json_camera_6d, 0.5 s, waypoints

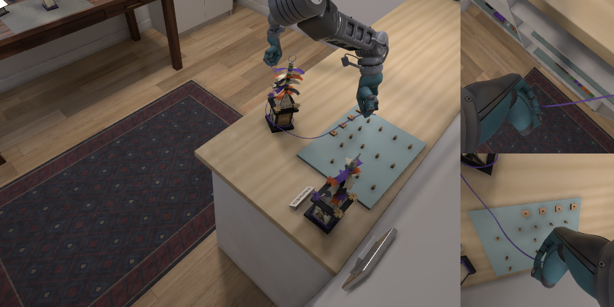R 446 -114 930, 10 98 -20, 20 17 96, 0, tips 18 39 106, 20 49 107, 7 45 63, -11 43 56. L 179 -427 1416, -53 81 26, -67 -21 -71, 0, tips 17 -39 105, 20 -48 107, 7 -45 63, -10 -43 56. Base. Camera 1612, 1 -62 -79
{"right": {"position": [0.446, -0.114, 0.930], "rotation": [-0.975, 0.135, 0.179, 0.201, 0.175, 0.964], "gripper": 0.000, "thumb": [0.018, 0.039, 0.106], "index": [0.020, 0.049, 0.107], "middle": [0.007, 0.045, 0.063], "ring": [-0.011, 0.043, 0.056]}, "left": {"position": [0.179, -0.427, 1.416], "rotation": [0.521, 0.550, -0.653, -0.671, -0.210, -0.712], "gripper": 0.000, "thumb": [0.017, -0.039, 0.105], "index": [0.020, -0.048, 0.107], "middle": [0.007, -0.045, 0.063], "ring": [-0.010, -0.043, 0.056]}, "base": [0.000, 0.000, 0.000]}

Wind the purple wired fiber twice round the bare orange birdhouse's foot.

{"right": {"position": [0.466, -0.149, 0.983], "rotation": [-0.962, 0.213, 0.170, 0.183, 0.042, 0.982], "gripper": 0.000, "thumb": [0.019, 0.046, 0.102], "index": [0.022, 0.041, 0.102], "middle": [0.007, 0.045, 0.063], "ring": [-0.011, 0.043, 0.056]}, "left": {"position": [0.173, -0.429, 1.414], "rotation": [0.506, 0.621, -0.599, -0.626, -0.213, -0.750], "gripper": 0.001, "thumb": [0.018, -0.047, 0.101], "index": [0.021, -0.041, 0.102], "middle": [0.007, -0.045, 0.063], "ring": [-0.010, -0.043, 0.056]}, "base": [0.000, 0.000, 0.000]}
